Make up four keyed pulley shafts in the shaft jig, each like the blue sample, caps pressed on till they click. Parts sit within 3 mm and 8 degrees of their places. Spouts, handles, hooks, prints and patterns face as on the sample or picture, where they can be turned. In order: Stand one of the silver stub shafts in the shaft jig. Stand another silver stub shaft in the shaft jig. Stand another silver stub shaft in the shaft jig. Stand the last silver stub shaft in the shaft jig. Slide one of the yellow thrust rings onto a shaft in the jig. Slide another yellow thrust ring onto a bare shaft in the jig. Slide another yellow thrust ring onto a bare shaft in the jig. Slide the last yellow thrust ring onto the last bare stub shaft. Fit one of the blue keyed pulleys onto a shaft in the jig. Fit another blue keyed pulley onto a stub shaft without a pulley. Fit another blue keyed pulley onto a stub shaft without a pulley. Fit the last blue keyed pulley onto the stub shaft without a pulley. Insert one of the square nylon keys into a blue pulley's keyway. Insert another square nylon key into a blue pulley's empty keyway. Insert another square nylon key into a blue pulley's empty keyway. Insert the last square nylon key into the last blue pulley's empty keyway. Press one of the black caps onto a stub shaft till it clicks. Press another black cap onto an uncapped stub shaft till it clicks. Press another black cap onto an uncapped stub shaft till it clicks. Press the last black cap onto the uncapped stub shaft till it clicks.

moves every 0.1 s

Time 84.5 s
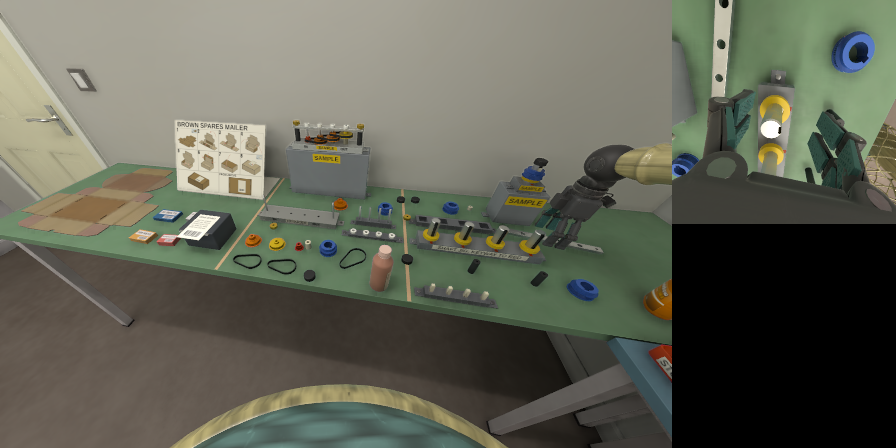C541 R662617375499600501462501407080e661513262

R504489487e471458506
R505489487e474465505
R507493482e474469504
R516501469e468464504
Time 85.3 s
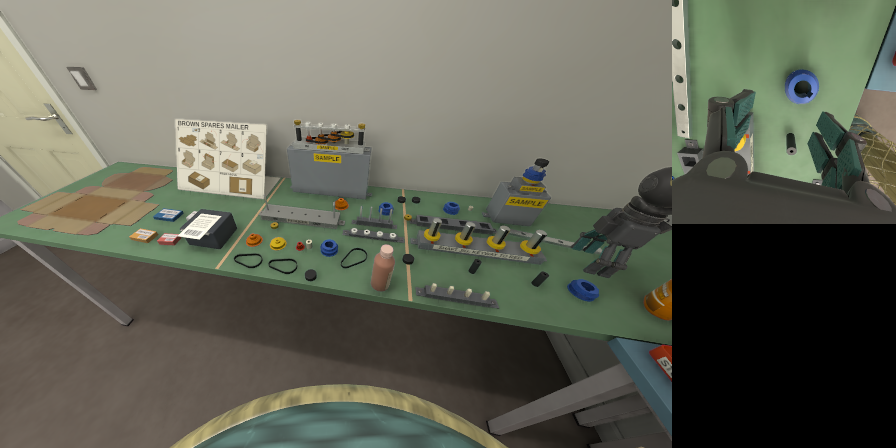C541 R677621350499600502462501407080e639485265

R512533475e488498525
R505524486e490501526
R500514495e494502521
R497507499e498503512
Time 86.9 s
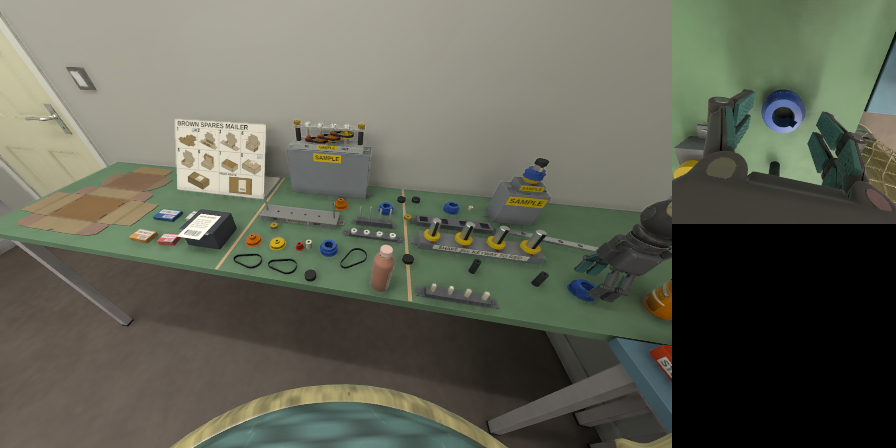C541 R681635343500600501462501407080e636487277

R499520501
R500515501
R500508500
R499503500
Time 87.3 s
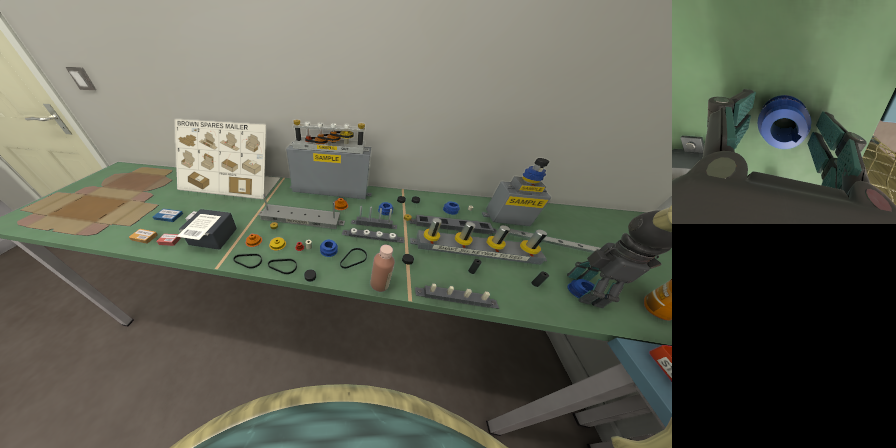C541 R681642343500600501462501407080e638491280

hold
hold
R499499500500500499475
hold
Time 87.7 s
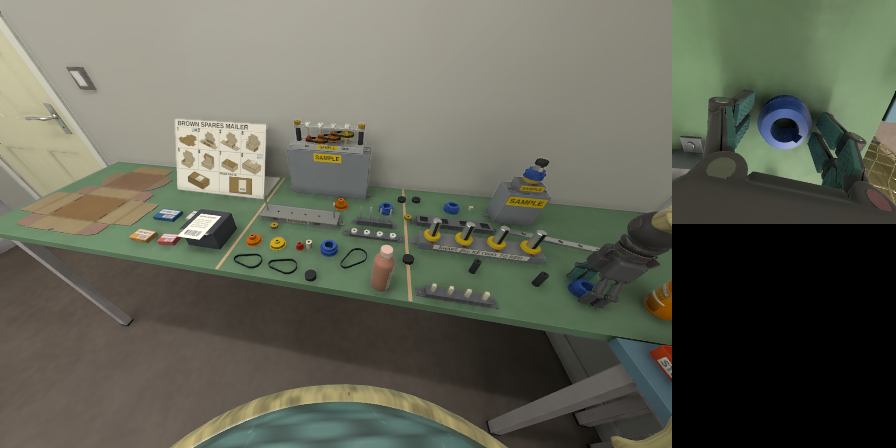C541 R681642344500600501462501407076e639491280

hold
hold
R500497499
R499488500
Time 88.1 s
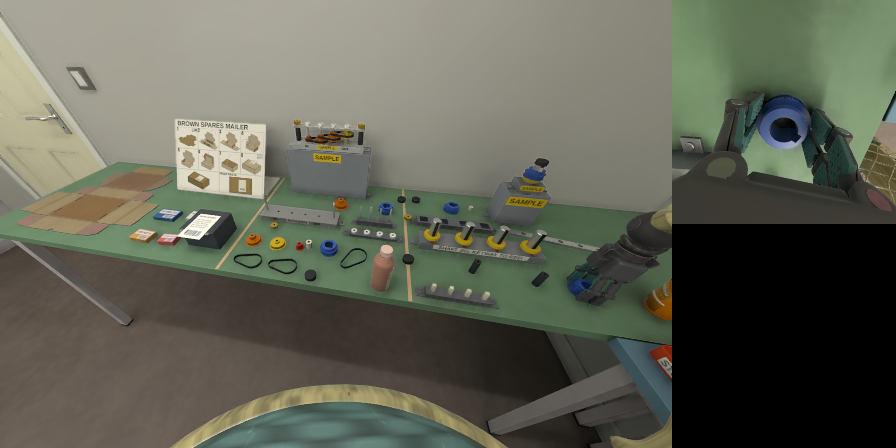C541 R681642343501600501462501407061e638491280

R498478502500499500500
R492468511500495500500
R487463520500491500500
R483460528500489500500
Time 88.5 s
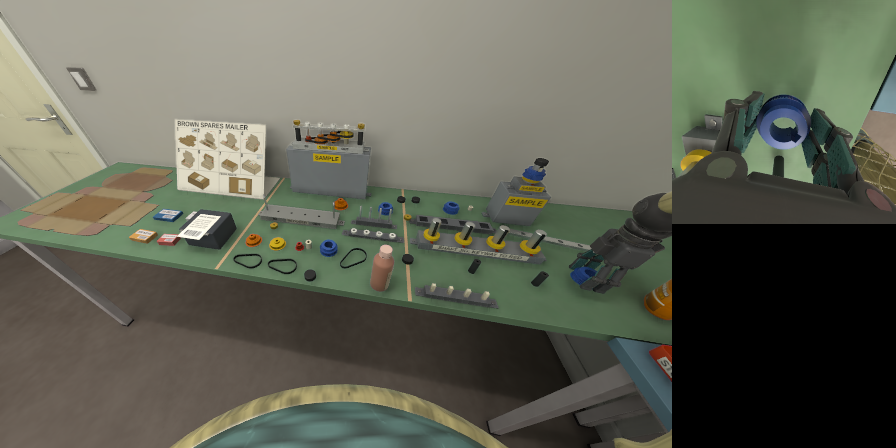C541 R678630348501600501469501405061e634485277

R481460531500487500500
R481464533500486500500
R480469536500485501500
R479476538500484501500
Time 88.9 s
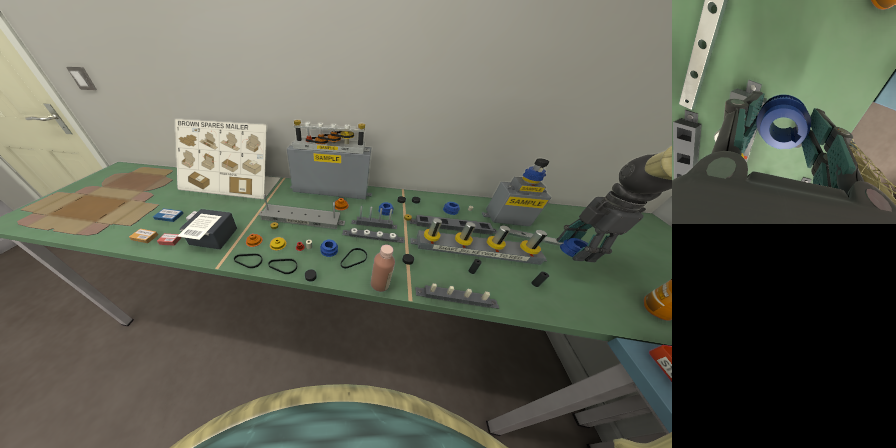C541 R670614363500600501489501401061e630482277

R478483539500484500500
R480490534500486500500
R484496527501489500500
R491505515501494500500
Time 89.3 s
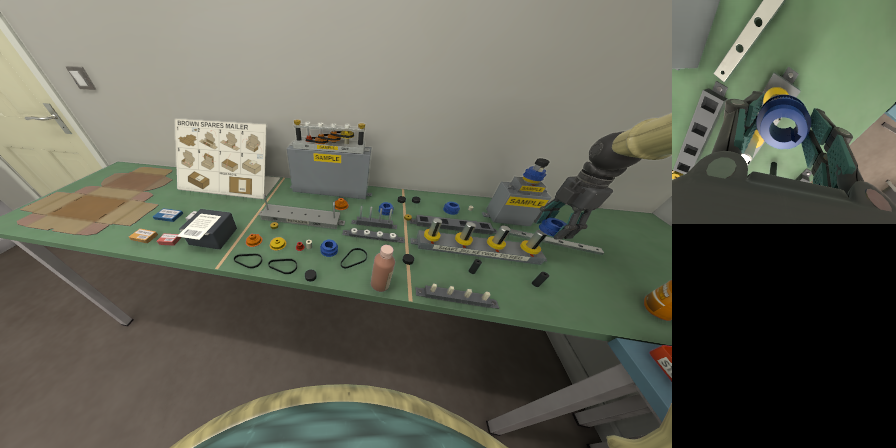C541 R662610377500600500511500401061e629484283

R497509505501498500500
R498507501
R499502500
hold
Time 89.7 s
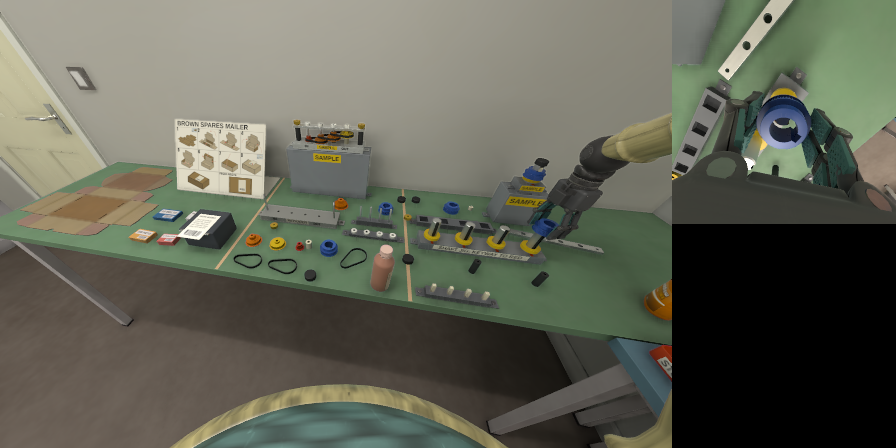C541 R661613379500600501513501401061e630485285

hold
hold
hold
R499498499
R498497499
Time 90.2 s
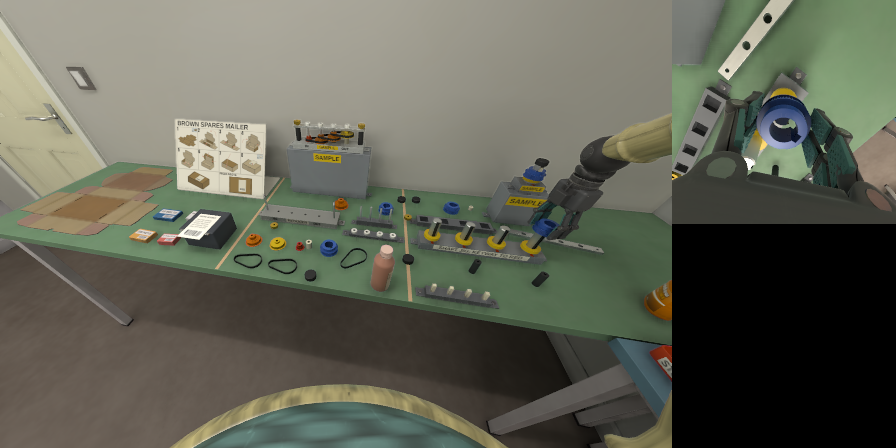C541 R661612379500600501513501401061e630485285

hold
hold
hold
R500500500500499500500
R499502500
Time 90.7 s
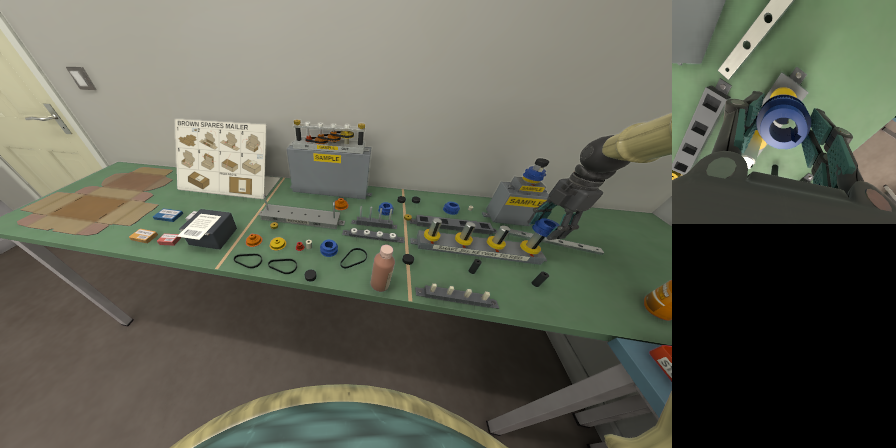C541 R661613379500600501513501401061e630485285

R499504500
R499505500
R499505500
R499505499
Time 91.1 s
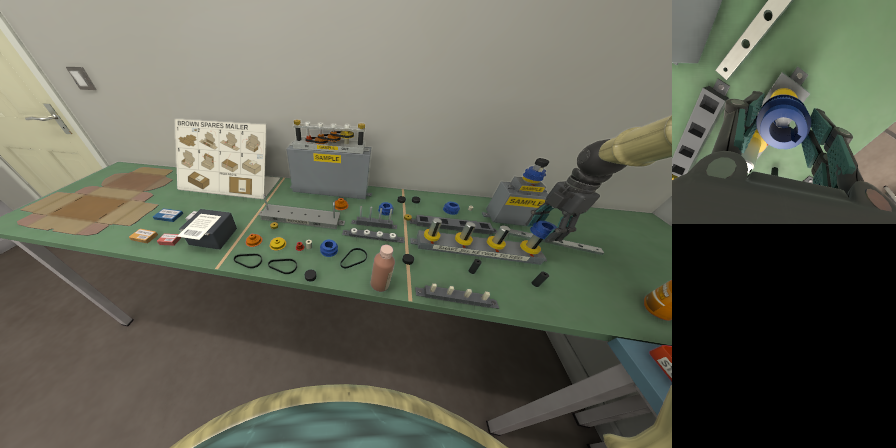C541 R661615379500600501514501401061e630486286

R499504499
R499502500
hold
hold
hold
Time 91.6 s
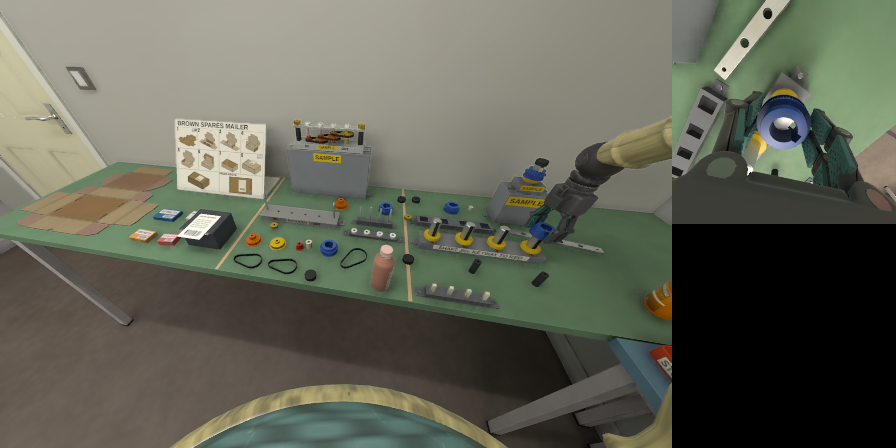C541 R660616379500600501513501401061e630487287

R500507499
R500516499
R499523500
R499524500
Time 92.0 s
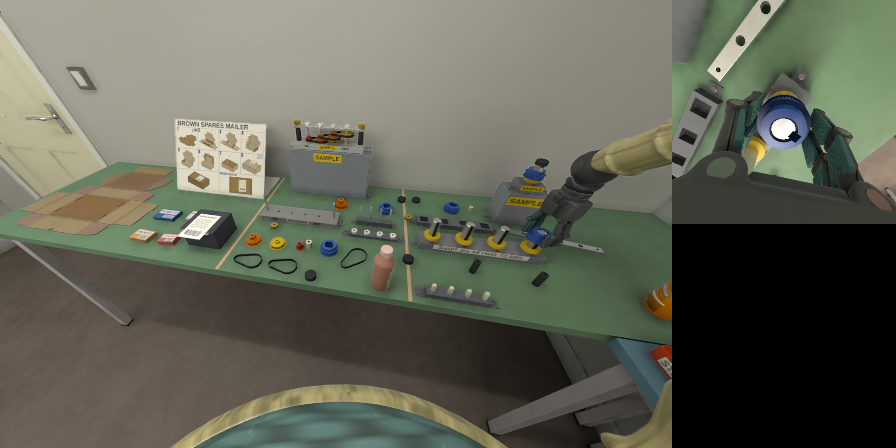C541 R661623379500600501514501401061e632490289

R499519499
R499512499
R499506499
R499503500500500500519
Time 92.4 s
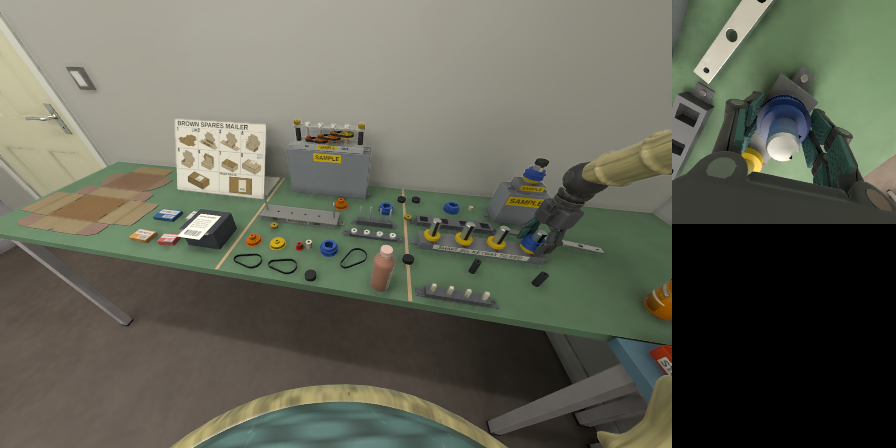C541 R661629379500600501514501401061e633492292

hold
R500500499
hold
R499497500
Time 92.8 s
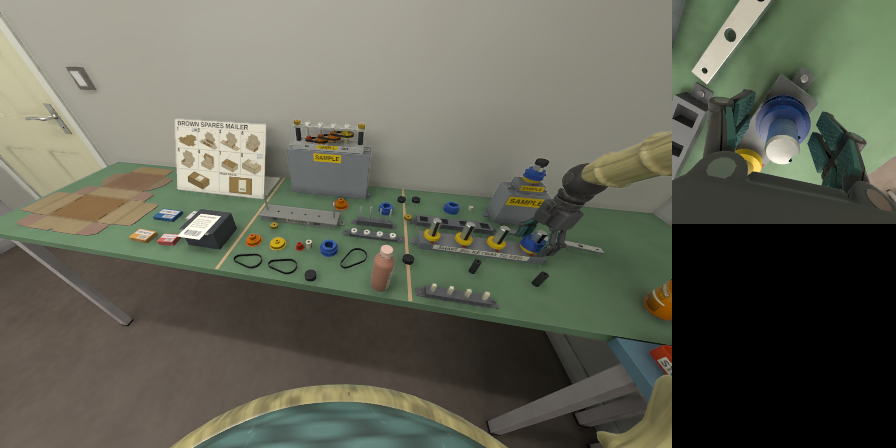C541 R661630379500600501514501401080e633493292

R499487500
R498476501
R495467507e488486495
R490463516e485487501
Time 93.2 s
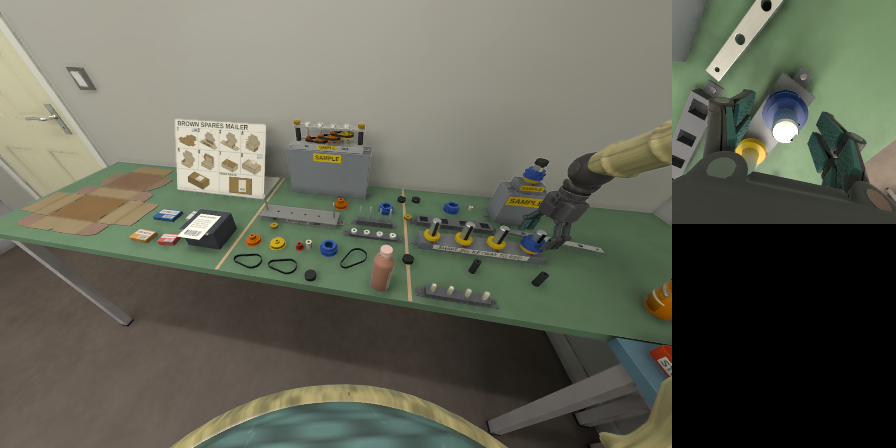C541 R660621380500600501513501401080e630489290

R484464527
R480467535
R477471540
R475476543
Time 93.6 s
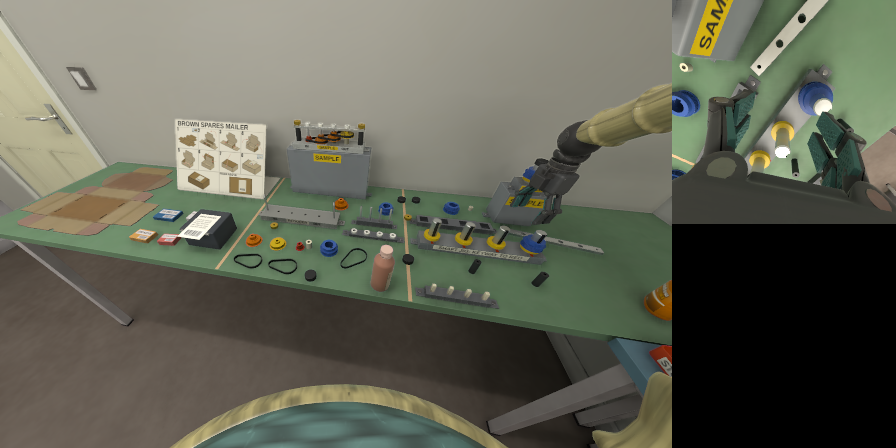C541 R653608392500600501514501401080e623486295

R473487545
R473497547
R474510546
R475520544
